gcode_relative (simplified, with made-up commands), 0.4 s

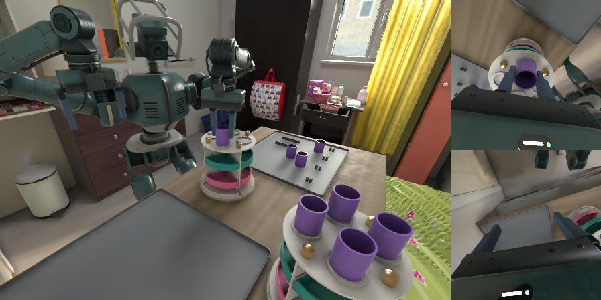R 370 -261 1068, 0 0 -100, -26 96 0, 110. L 523 23 1019, 0 0 -100, -81 -58 0, 41. Base. Camera 970 -287 1240, -72 52 -46, 57 82 2

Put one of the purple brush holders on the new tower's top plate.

T2 G91 G1 X0.0 Y0.1 Z-2.8 A-0.4 B0.1 C-0.1 S34.6
